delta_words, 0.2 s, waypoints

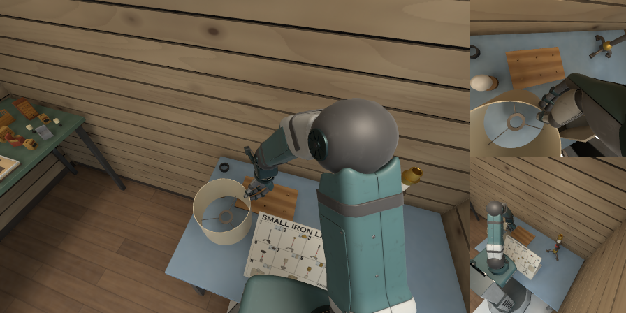R 58 725 404, -58 80 -17, 77 60 22, 8, tips 15 30 125, 24 53 126, 6 53 125. Base. Camera 1692, 0 78 63, 100 0 0

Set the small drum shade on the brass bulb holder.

R right 27 up 21 away 16 cw 4 close 8t501507498i500497499m500497499 B500500500
